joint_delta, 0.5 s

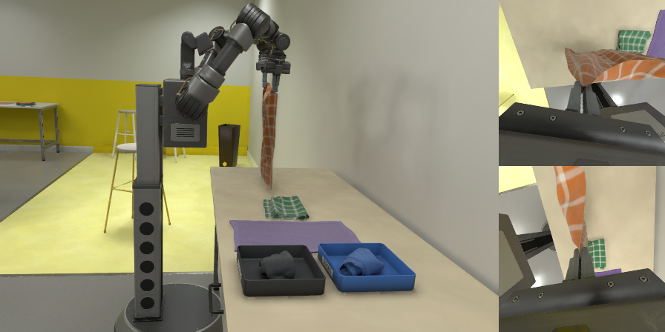R joints 147 6 -110 92 -56 56 -81, 441 6 1330, -1 21 -98, 100 0 -1, 2. L joints 157 32 -129 100 -78 57 -48, 443 277 1337, 0 -14 -99, -29 -95 14, 6. Torso joints 781. Base. Camera 56 -1819 1385, 15 96 -22, 99 -14 5

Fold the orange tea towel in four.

R517476487476488525487498 L503504500504495499510499 B500500500
